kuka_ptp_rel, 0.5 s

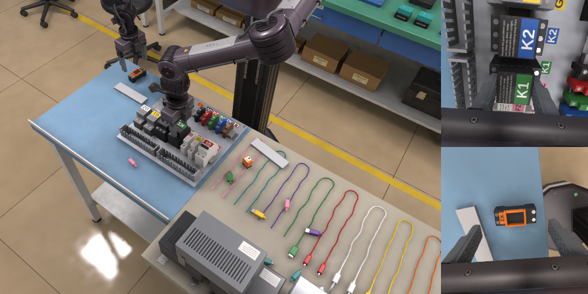R joints 81 83 -123 120 -52 -21 37, 287 -348 880, 1 0 -100, -99 11 0, 92. L joints 83 9 -116 82 -62 -3 -107, 452 10 888, 0 -1 -100, -100 1 0, 43. Torso joints 847. Base. Camera 1030 537 1813, -51 -32 -80, -57 82 4

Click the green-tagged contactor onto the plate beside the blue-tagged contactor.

R: PTP_REL {A1 0.05, A2 -0.40, A3 0.08, A4 -0.41, A5 -0.15, A6 0.33, A7 0.14}
L: PTP_REL {A1 -2.37, A2 -1.34, A3 -1.40, A4 -3.50, A5 2.01, A6 -0.32, A7 -1.67}
L: GRIP(33.6)
